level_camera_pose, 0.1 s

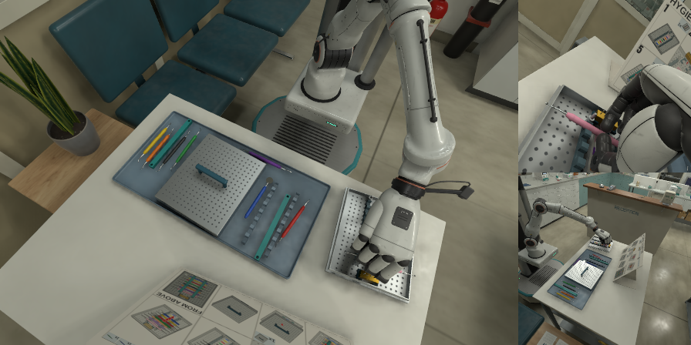R 303 664 110, -11 96 -25, -40 -27 -88, 0, tips 24 54 156, 26 79 158, 9 62 105, -14 58 94, -30 55 84. Base. Camera 682, 4 88 47, 100 -4 0
R576666277489596475460473412000t500500500i500500500m500500500r500500500l500500500 B500500500

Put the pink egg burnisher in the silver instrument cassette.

R573666278490596475460473412000t501503496i501495496m500500496r500500496l501501497
